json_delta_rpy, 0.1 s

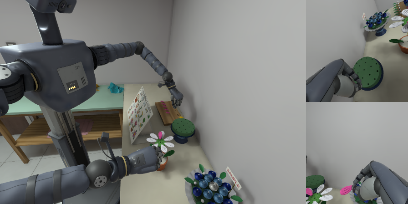R 562 -80 353, 18 71 -68, 78 32 54, 0, tips 15 40 123, 17 54 124, 7 44 66, -10 42 59, -22 41 54. L 519 419 252, 0 0 -100, -94 34 0, 0, tips 15 -40 124, 17 -52 125, 6 -44 70, -10 -41 63, -21 -39 57. Base. Camera 664 -408 802, -30 79 -53, 92 38 5

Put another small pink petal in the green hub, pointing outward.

{"right": {"position": {"x": 1.4, "y": -5.7, "z": -5.8}, "rotation": {"roll": 5.9, "pitch": -2.9, "yaw": 1.4}}}
